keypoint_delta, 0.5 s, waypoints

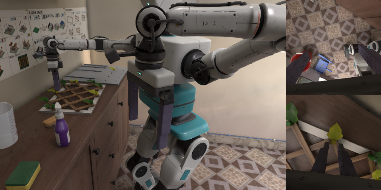R -483 471 1080, 0 100 1, -24 0 97, 23. L 19 292 428, 0 100 0, -50 0 86, 128. Base. Camera 529, 2 42 91, 100 -4 0

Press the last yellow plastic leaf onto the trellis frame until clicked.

R543456583498500498502500499 L500500500
